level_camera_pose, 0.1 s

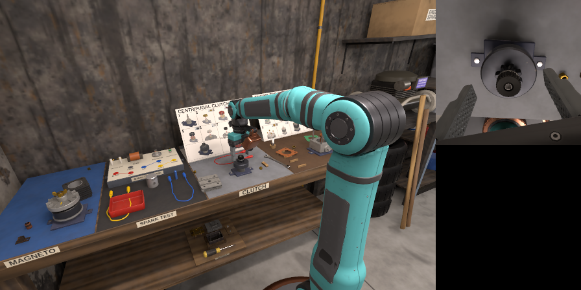R 77 491 937, 0 100 -1, 79 0 61, 80. Base. Camera 583, -3 42 91, 100 6 0
R519623484500600499579500561080 B500500500

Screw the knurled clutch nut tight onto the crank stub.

R519615484
